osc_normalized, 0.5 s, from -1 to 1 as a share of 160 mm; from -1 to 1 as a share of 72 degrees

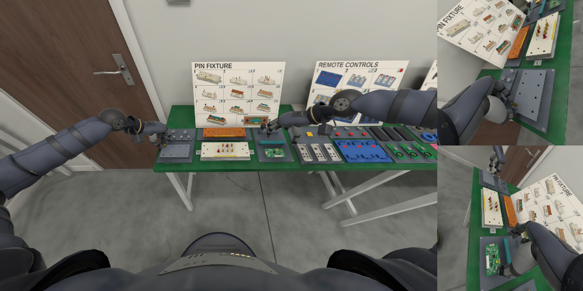R 498 -242 916, 0 0 -100, 56 83 0, 74, tips 15 2 125, 23 91 125, 7 91 125, -10 40 66, -22 39 59. L 529 241 846, 0 0 -100, -72 70 0, 7, tips 15 -31 124, 16 -62 126, 7 -44 74, -10 -40 66, -22 -40 59. Base. Head 0 52. Camera 125 0 1347, 62 0 -79, 0 -100 0

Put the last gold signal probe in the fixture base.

[0.000, 0.000, 0.000, 0.000, 0.000, 0.000, -0.54, 0.000, 0.000, 0.000, 0.000, 0.000, 0.000, 0.000, 0.000, 0.000, 0.000, 0.000, 0.000, 0.000, 0.000, 0.000, -0.002, 0.001, -0.038, 0.000, 0.000, 0.000, 0.96, -0.001, -0.018, -0.002, 0.001, 0.025, 0.000, 0.000, 0.000, 0.000, 0.000, 0.000, 0.000, 0.000, 0.000, 0.000, 0.000, 0.000, 0.000, 0.000, 0.000]
